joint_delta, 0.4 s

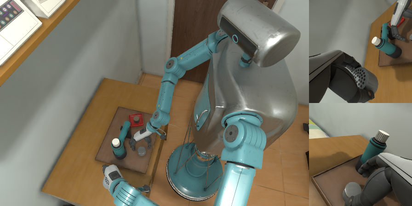R joints 50 5 -97 81 7 -52 98, 397 125 80, -2 33 -94, 98 21 5, 66, tips 15 6 125, 21 87 126, 4 87 126. L joints 29 71 -35 105 84 -42 -40, 477 348 258, 30 7 -95, -57 81 -12, 49, tips 16 -15 124, 21 -78 125, 4 -79 125. Torso joints 449. Base. Camera 274 527 1107, 7 -57 -82, -99 -12 0

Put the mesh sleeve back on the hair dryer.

R490494499476489517502501t500500500i500500500m500500500 L500500500500500500500485t503456485i499529492m502517495 B500500500
